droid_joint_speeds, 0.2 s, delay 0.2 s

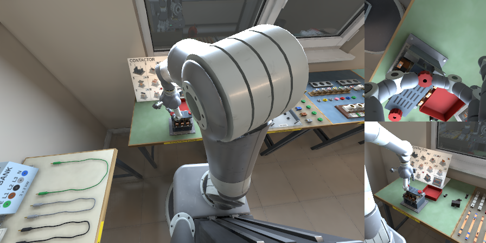R joints -72 12 -51 118 -6 64 -37, 451 185 132, 0 1 -100, 82 57 1, 18, tips 0 -22 157, 30 100 175, 0 19 160, -30 99 174. Torso joints 644. Base. Head -3 56. Camera 11 152 701, 56 -3 -83, -6 -100 0

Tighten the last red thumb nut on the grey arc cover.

[-0.24, 0.14, -0.32, -0.03, 0.16, 0.09, 1.78, 0.98, 0.000, 0.000, 0.000, 0.000, -0.010, 0.003, 0.000, 0.000, 0.000, 0.000, 0.000, 0.000, 0.000, 0.000, 0.000, 0.00, 0.00, 0.00]
